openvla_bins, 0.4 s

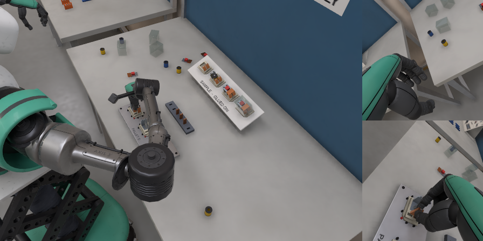R -175 -55 1042, -6 60 80, -44 -73 52, 0, tips 15 39 124, 16 54 125, 6 45 63, -10 43 56, -22 41 51. L -604 -401 1167, -2 63 78, -83 43 -37, 39, tips 15 -20 124, 21 -74 125, 4 -74 125, -12 -75 122, -28 -77 109. Base. Camera 846, 2 -63 -77

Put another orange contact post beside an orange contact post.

129 130 133 128 128 128 0 128 128 128 128 128 128 128 128 128 128 128 128 128 128 128 128 128 128 128 128 128 105 128 128 128 128 128 128 128 128 128 128 128 128 128 128 128 128 128 128
